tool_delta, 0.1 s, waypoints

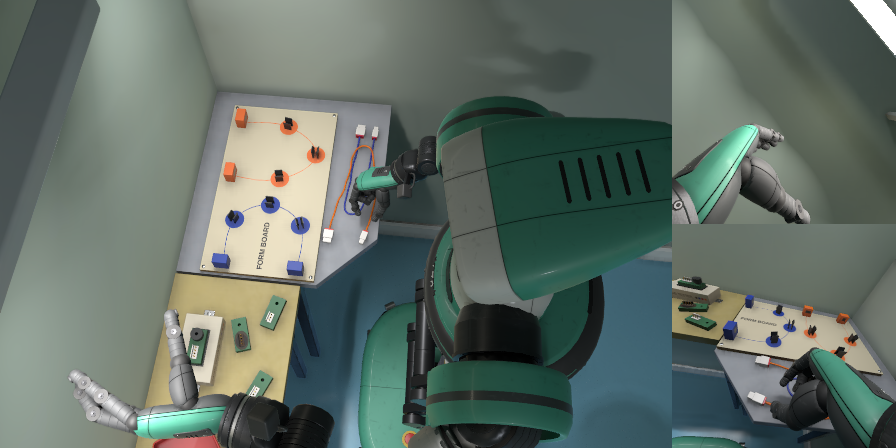R 8 1383 638, -14 92 -37, -93 1 37, 13, tips 15 27 124, 15 66 125, 6 44 74, -10 40 66, -21 39 60. L -264 738 179, -58 -2 82, 82 0 58, 96, tips 15 12 123, 21 -106 124, 4 -106 125, -13 -107 122, -28 -104 102. Base. Camera 1440, -4 91 41, 100 4 0

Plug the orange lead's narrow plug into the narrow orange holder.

R509494514500500500499t499500500i500501500m500499500r499500500l500500500 L500499500500500500500 B500500500
